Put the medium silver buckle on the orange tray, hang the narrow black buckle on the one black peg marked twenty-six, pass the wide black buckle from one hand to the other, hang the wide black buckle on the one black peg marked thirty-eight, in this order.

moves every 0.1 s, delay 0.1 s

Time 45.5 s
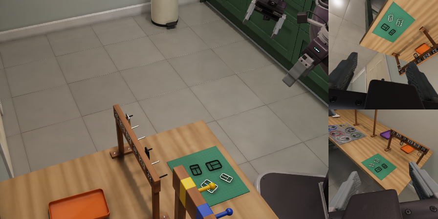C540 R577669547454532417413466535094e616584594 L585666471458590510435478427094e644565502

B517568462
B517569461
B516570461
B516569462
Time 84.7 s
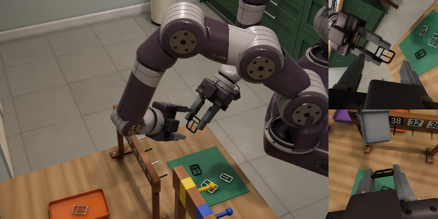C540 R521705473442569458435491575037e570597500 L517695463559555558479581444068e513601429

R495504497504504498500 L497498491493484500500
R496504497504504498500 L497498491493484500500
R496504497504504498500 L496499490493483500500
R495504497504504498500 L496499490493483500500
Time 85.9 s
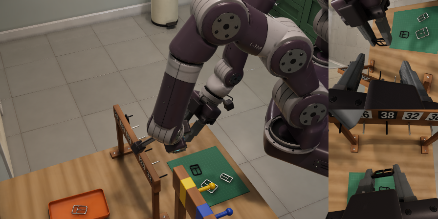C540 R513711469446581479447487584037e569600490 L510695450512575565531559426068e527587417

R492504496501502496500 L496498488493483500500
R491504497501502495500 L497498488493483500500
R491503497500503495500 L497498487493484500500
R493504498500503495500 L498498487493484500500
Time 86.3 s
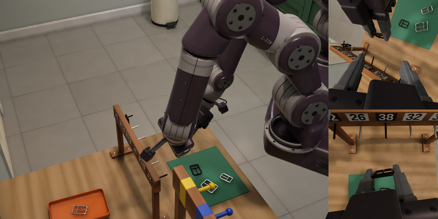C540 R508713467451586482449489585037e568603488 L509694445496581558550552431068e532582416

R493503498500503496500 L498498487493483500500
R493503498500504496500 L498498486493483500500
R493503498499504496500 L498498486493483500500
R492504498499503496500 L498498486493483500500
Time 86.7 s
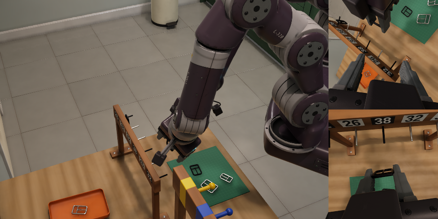C540 R505715466457589484453493588037e565605487 L507694438483587547567545441068e538578417

R491505498500503495500 L499498486493483500500
R490506497500503495500 L499498486493483500500
R489506497500503496500 L499498485493483500500
R489507496499502497500 L499497485493484500500
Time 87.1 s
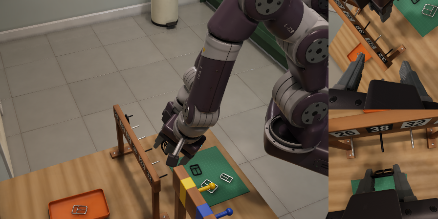C540 R499719464463592486457497590037e561611486 L506694431472591530582539458068e545575419

R491506496498502498500 L501497487494486500500
R493504497498502499500 L501497490496488500500
R496501499 L501498495498493500500
R500500500499500500500
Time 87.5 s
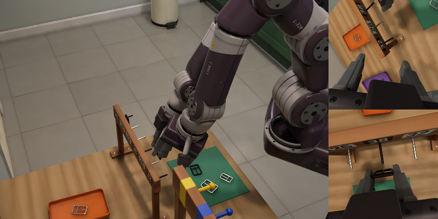C540 R496721463466593485460500591037e558614486 L505693427468593519588537470068e548574421

hold
hold
R496499500
R491499499
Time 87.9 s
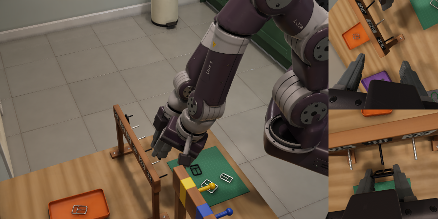C540 R496721463466593484459500591037e558615486 L505693427468593519588536470068e548574421

R489500498
R490499497
R492500496
R492500496
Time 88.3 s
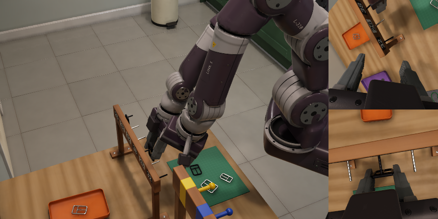C540 R490721462466593485459500591037e556618486 L505693427468593519588536470068e548574421

R495500497
R498501498
hold
hold
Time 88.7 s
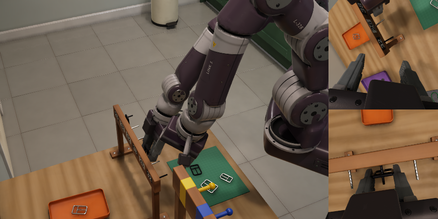C540 R488722460466593485459500591037e555620485 L505693427468593519588536470068e548574421

hold
R501499501500500500517
hold
hold
hold
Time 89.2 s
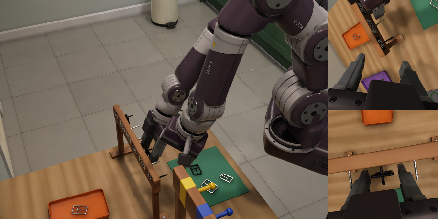C540 R488722461466593485459500591054e555620485 L505693427468593519588536470068e548574421

hold
hold
hold
R505499502
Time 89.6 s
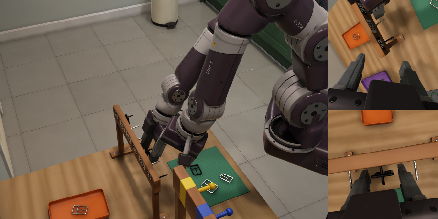C540 R488722461466593485459500591054e555620485 L505693427468593519588536470068e548574421

R509498504
R516497507
R523497510
R528497512
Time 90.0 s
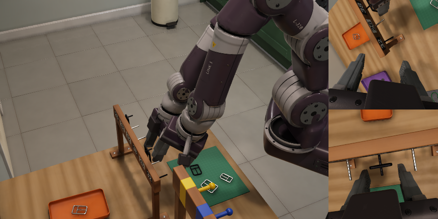C540 R493722463465593484459500591054e557618486 L505693427468593519588536470068e548574421

R531497513
R530497513
R527497512
R517498508
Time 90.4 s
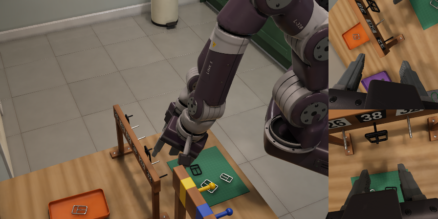C540 R505721468465592484459500591054e562611488 L505693427468593519588536470068e548574421

hold
R502500501
hold
hold
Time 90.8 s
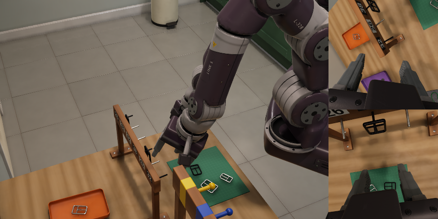C540 R507720469466593484459500591054e565610490 L505693427468593519588536470068e548574421

hold
hold
hold
hold
hold
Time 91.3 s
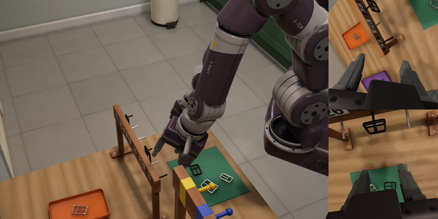C540 R508720469466593484459500591054e565610490 L505693427468593519588537470068e548574421

hold
hold
hold
hold
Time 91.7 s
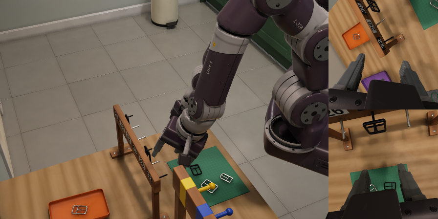C540 R508720469466593484459500591054e565610490 L505693427468593519588536470068e548574421

hold
hold
hold
hold
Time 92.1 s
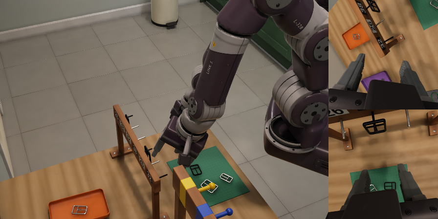C540 R508720469466593484459500591054e565610490 L505693427468593519588536470068e548574421

done
